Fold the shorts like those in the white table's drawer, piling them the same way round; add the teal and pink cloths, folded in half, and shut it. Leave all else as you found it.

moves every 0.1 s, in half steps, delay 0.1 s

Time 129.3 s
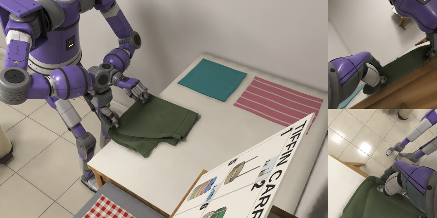C543 R443724465558570460443571541003t519540623i522559625m504558624r487555622e375650439 L468724500558571459442571541002t517457622i520439626m504440625r488444622e449709602

R504500492 L504500492 B495502500
R505500494 L504500495 B497501500
L502500496
hold
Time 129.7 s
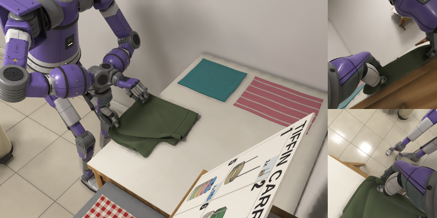C543 R443724465558570460443571541003t519540623i522559625m504558624r487555622e373649441 L468724500558571459442571541002t517457622i520439626m504440625r488444622e448709603

hold
hold
R497504500493500490500 L498504501493500490500
R494508502486500480500 L497508502486500480500
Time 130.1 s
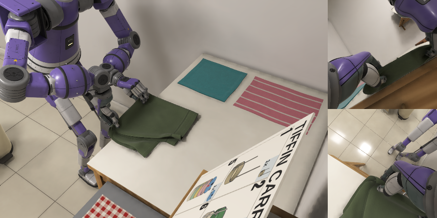C543 R444724465559570459443572540003t519540623i522559625m504558624r487555622e373649441 L468724500558570459443571540002t517457622i520439626m504440625r488444622e448709602

R492510503483500475500 L495512503483500475500
R492510503482500474500 L495512503482500474500
R494508502481500477500 L495510503482500474500
R494508502481500477500 L498510504483500475500
